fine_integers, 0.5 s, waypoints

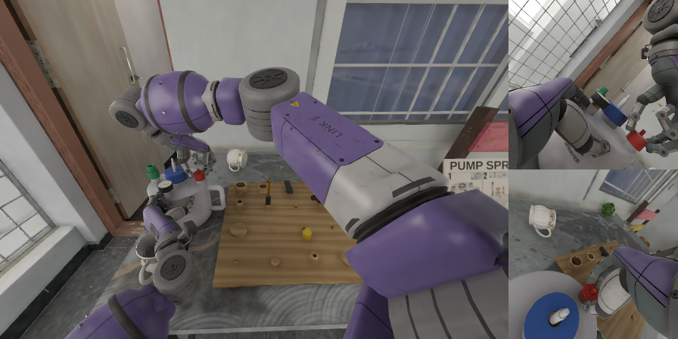R 605 -286 172, 0 0 -100, -30 -95 0, 27, tips 12 25 124, 24 67 125, 6 68 126, -10 43 56. L 592 -201 132, 60 -79 -12, -80 -57 -21, 41, tips 17 -8 124, 15 -86 125, 6 -44 74, -10 -40 66. Base. Head -48 31. Camera 181 -67 443, 58 -64 -51, -74 -67 0
60495,-28598,17151,31039,-4832,-70,2721,1222,2548,12405,2423,6734,12505,638,6805,12606,-1005,4290,5618,59238,-20145,13191,17385,-11083,17072,4127,1747,-844,12449,1493,-8584,12500,604,-4358,7416,-1024,-4025,6568,0,0,0,-8378,5354

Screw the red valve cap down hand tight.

60644,-28649,17018,31355,1616,-58,3853,1510,2002,12404,2423,7306,12509,641,7375,12506,-1001,4055,6401,59361,-20098,12880,17497,-10978,17013,3850,1752,-996,12466,1255,-8261,12519,605,-4360,7428,-1023,-4025,6578,5,-7,-1,-8365,5355
